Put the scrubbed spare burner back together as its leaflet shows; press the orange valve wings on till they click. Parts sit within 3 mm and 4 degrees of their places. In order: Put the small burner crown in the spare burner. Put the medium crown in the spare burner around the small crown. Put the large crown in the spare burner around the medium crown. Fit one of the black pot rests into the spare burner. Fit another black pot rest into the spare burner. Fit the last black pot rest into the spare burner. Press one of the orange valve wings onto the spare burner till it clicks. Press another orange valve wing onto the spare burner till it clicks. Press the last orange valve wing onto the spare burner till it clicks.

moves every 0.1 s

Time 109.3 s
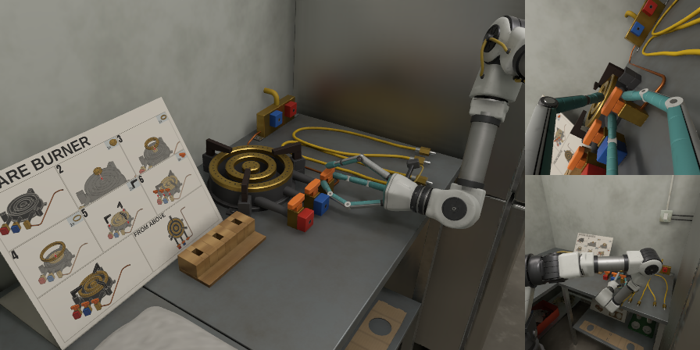C532 R541650492419507558506600496037t500477699i523513699m478512699e631574496

Rt500498500
Ri498499500
R505497496e495496500
R513494491e495493500
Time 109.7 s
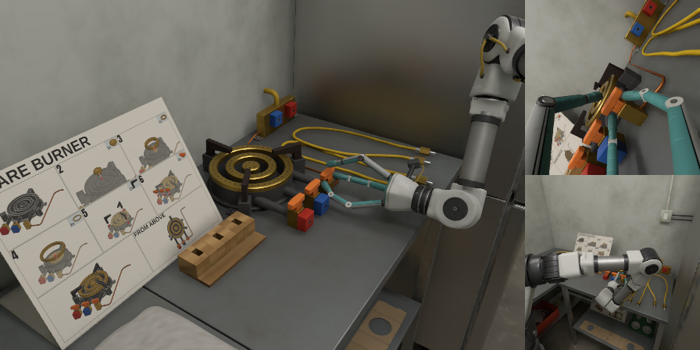C532 R542650492419507558506600496038t500475699i522513699m478513699e630574496

R518487487
R519478487
R516470489
R513466491
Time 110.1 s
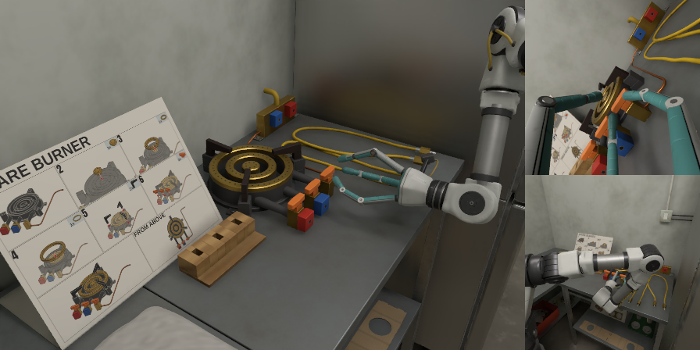C532 R547643488419508558506600496038t500475699i522513699m478513699e633569496

R509471493
R505481495
hold
hold
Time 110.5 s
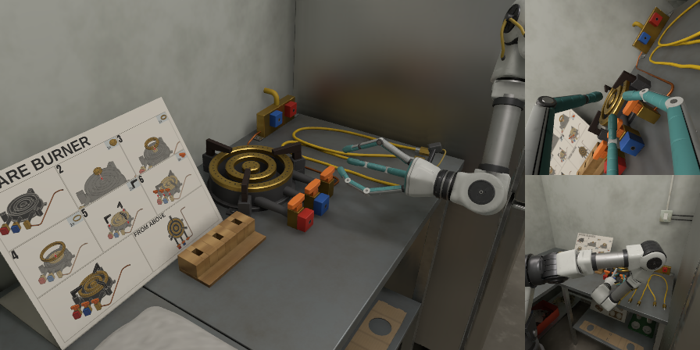C532 R549637487419507558506600496038t500475699i522513699m478513699e638563495

hold
hold
hold
hold
